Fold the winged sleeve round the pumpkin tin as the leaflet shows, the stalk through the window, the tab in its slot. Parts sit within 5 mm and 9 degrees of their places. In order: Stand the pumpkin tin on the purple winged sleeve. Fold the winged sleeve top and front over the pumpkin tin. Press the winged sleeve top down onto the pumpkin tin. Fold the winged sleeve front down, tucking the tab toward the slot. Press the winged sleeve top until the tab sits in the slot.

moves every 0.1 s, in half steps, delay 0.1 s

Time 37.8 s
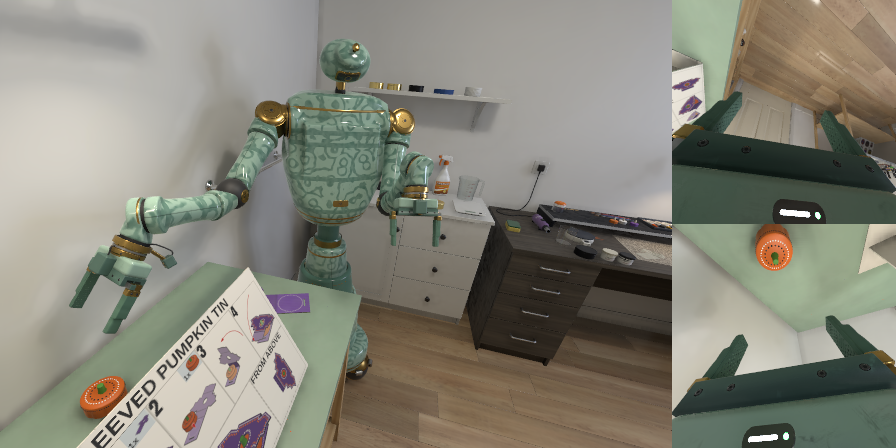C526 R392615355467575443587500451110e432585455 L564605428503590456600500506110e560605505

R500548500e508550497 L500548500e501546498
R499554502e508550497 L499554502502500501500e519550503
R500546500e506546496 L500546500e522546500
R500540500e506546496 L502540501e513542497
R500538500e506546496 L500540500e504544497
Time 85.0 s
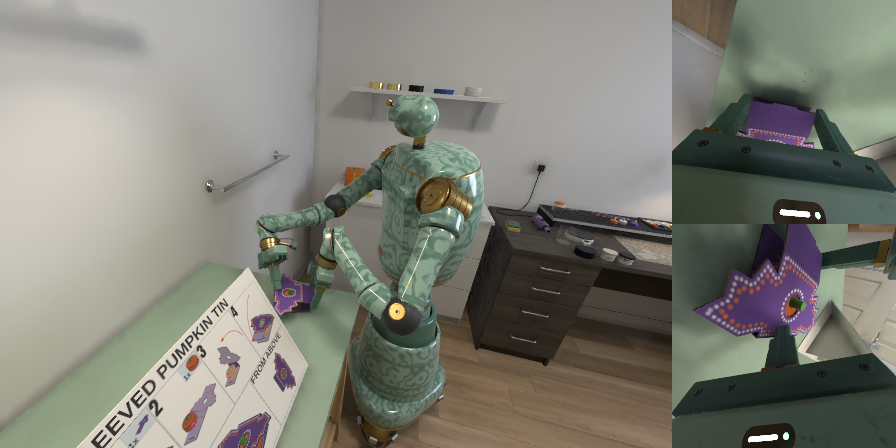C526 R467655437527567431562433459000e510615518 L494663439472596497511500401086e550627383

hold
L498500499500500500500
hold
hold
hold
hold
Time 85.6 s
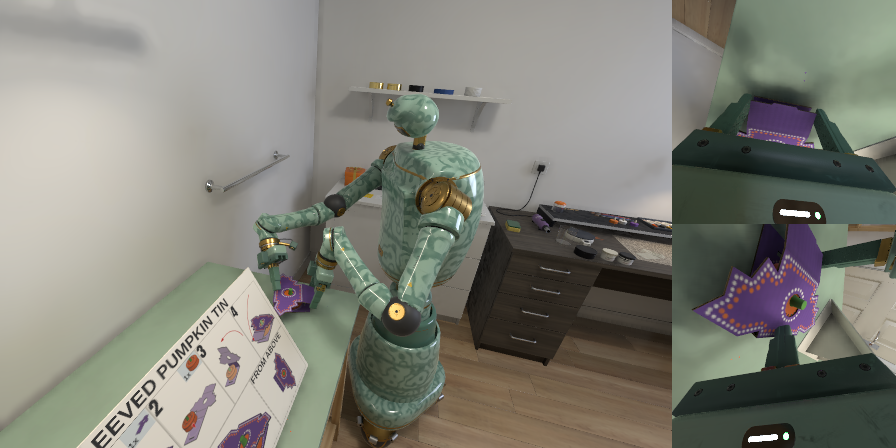C526 R466656437527567431562433459000e509615518 L494663439472596497511500401086e550628383

hold
hold
hold
L498500499500500500513
R503524504
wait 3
R505524503 L504502500
R509522504 L511502501501500498500
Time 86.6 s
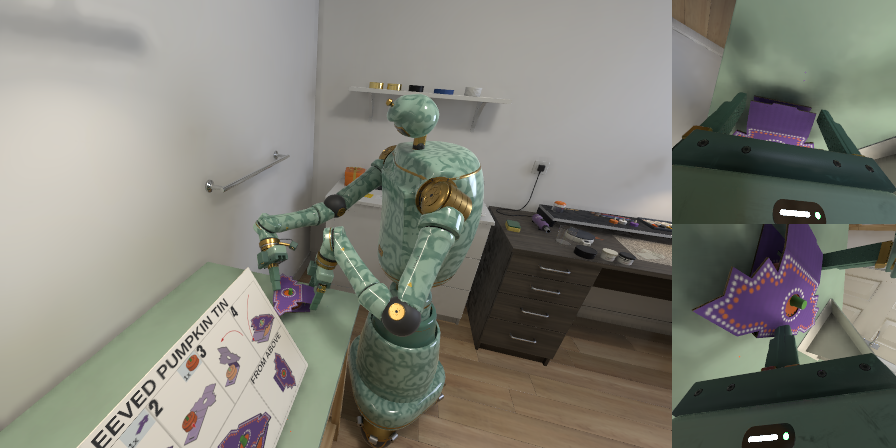C526 R466656437526567431562433459000e509615518 L494663439472596497511500401099e550628383

R512522503 L513502502
R513522504 L511502501
R513522504 L509500500
R512522503 L506500501
R510522503
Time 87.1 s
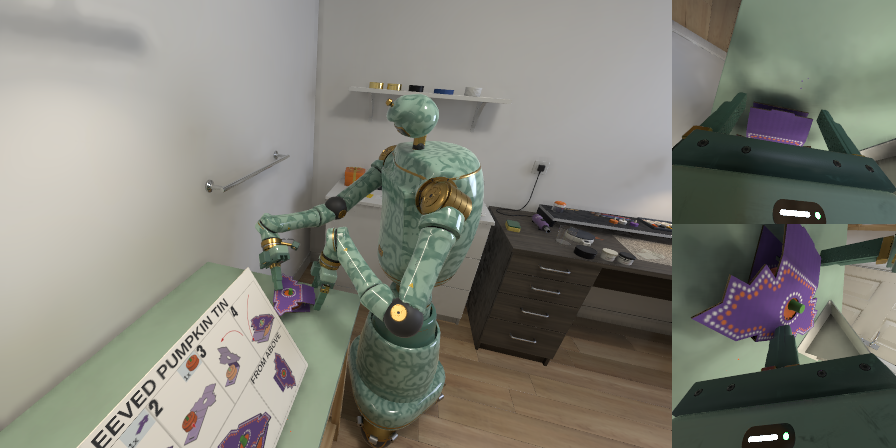C526 R468656437526567431562433458000e511618519 L497663439473596497511500401099e551628382

R507522504
L500500500
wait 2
L496500498
L490500497
L489500499
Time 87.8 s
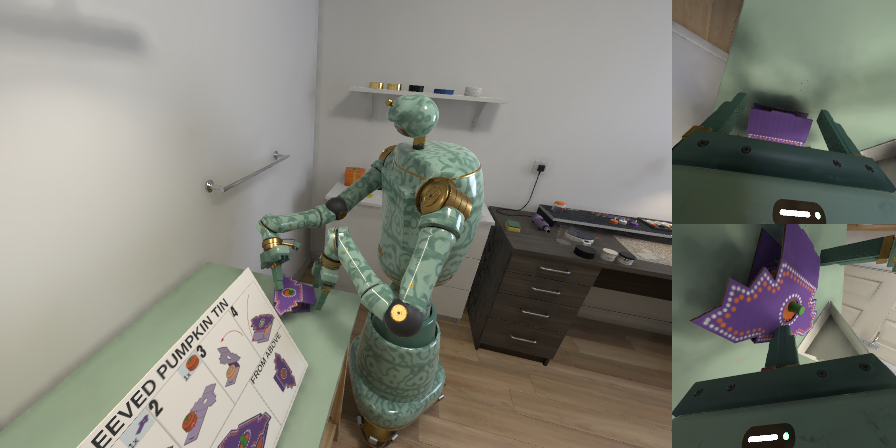C526 R468656437526567431562433458000e511618519 L498663439473596497511500401099e551628382

hold
L498500499
hold
L498500499498500499493
hold
hold
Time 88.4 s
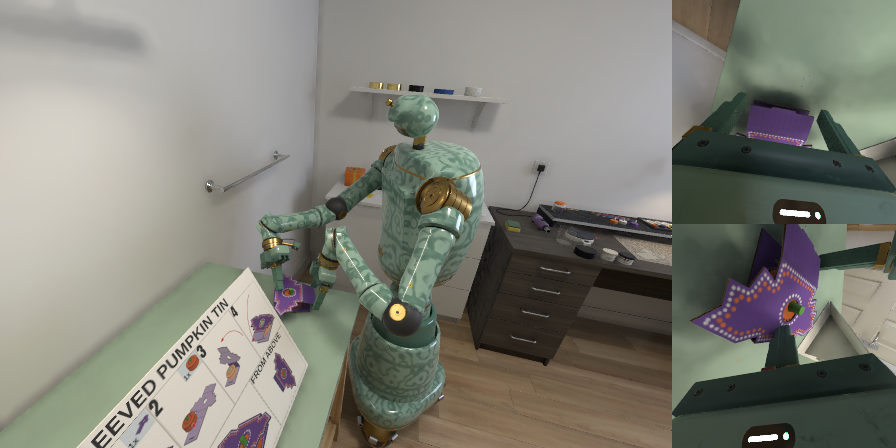C526 R468656437526567431562433458000e511618519 L496663439473596497511500401098e550627382

L500500500500500500493
hold
L500500500500500500493
hold
hold
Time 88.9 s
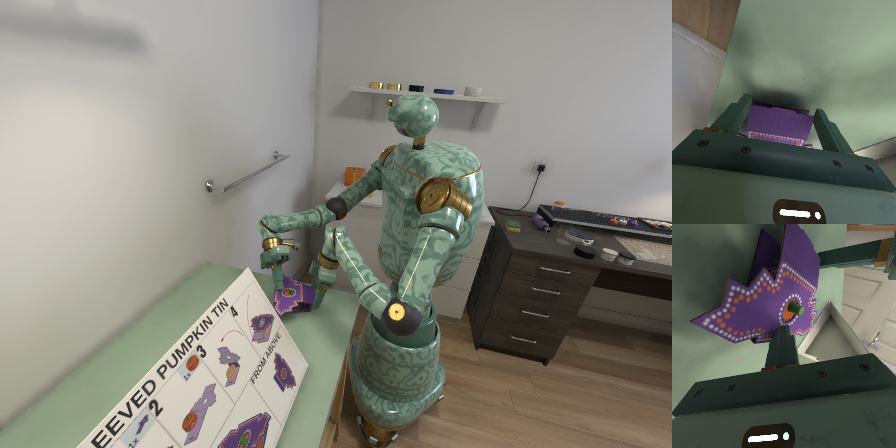C526 R468656437526567431562433458000e511618519 L496663439473596496511499401086e550628383

hold
R505516504
R503508504
R501498503
R499490502
R491484496499504506500
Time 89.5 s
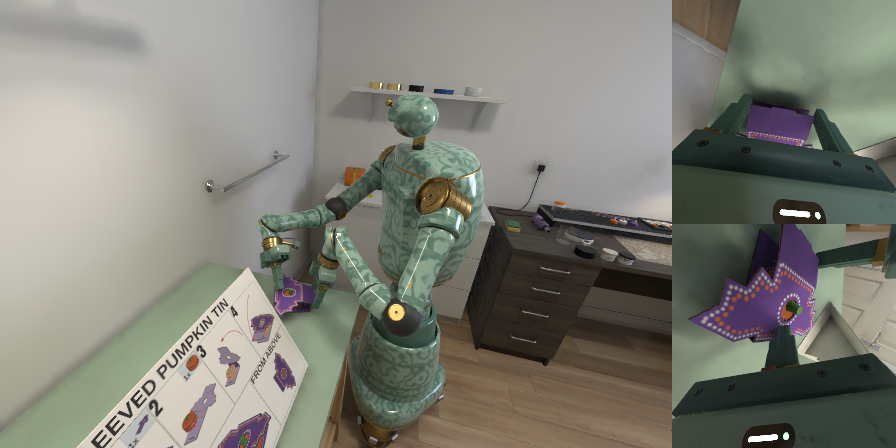C526 R469655437526568432562434458000e511618519 L496663439473596496511499401086e550628383

R483482485490510515500
R479488479486514520500
R474494476484514523500
R479498483489510519500e508514511
hold
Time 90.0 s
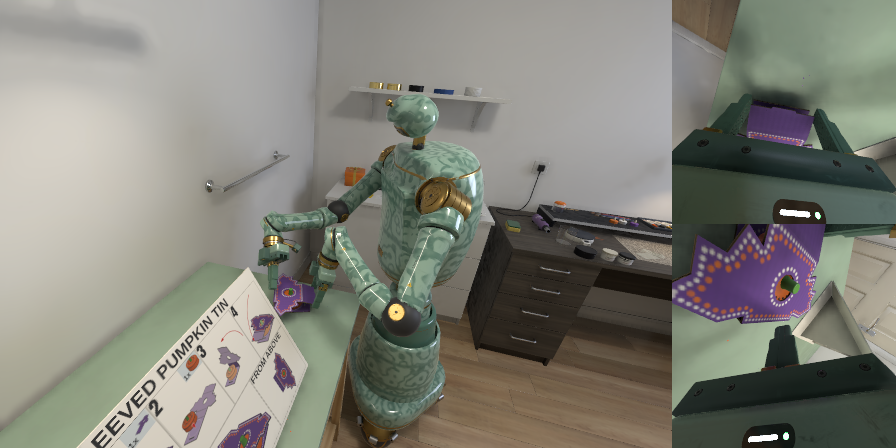C526 R464652433511565424567439457000e513622521 L496663439473596496511499401086e550627383

hold
hold
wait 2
R500500500500502500519
hold
hold
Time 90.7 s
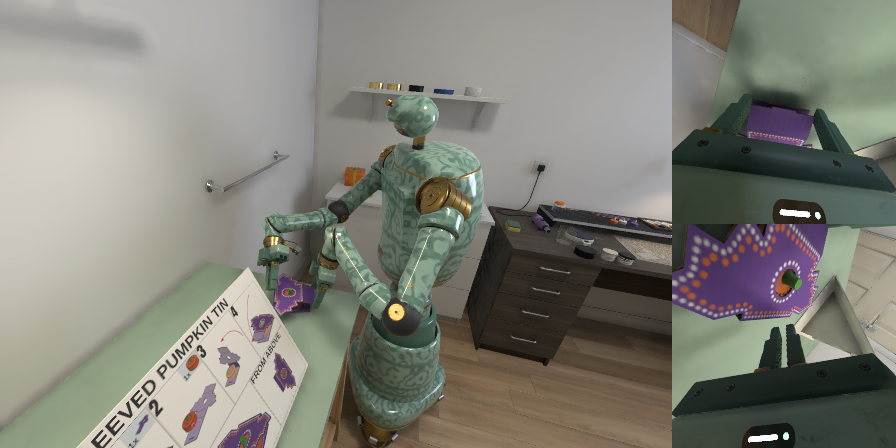C526 R462652432506563423568441457008e514623522 L496663439473596496511499401086e550627383

hold
R500502500
R500510500
R502518501498500499500
R502522501
R503520499
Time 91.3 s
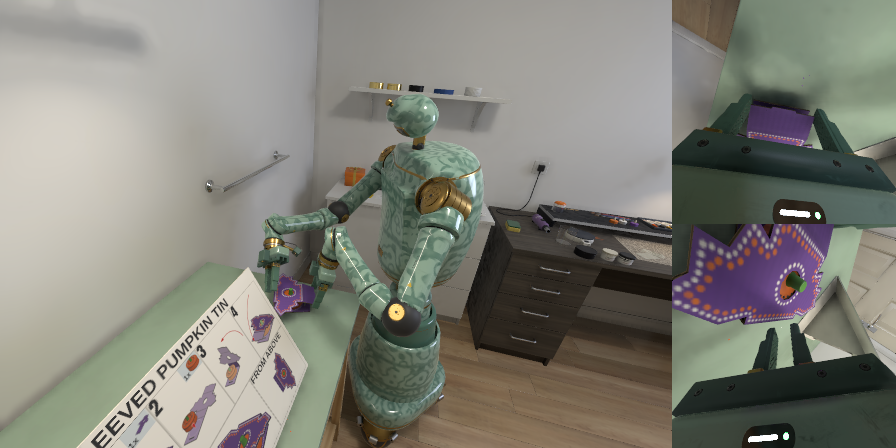C526 R462653432506563423568441457019e514623522 L496663439473596496511499401086e550627383

R506512501
R510508503
R508508502 L502500501502498501500
R506512501
R506512501 L504500502
